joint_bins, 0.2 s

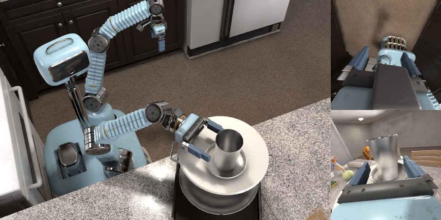R joints 30 -19 17 68 -70 46 -139, 330 -573 1238, 52 -86 3, -86 -52 0, 94. L joints -32 13 -11 59 -18 115 15, 425 202 960, 0 0 -100, 0 -100 0, 94. Torso joints 253. Camera -6 -1071 2223, 20 56 -81, 93 -37 -3

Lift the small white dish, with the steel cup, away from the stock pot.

130 137 122 123 126 120 129 255 128 128 128 128 128 128 128 255 128
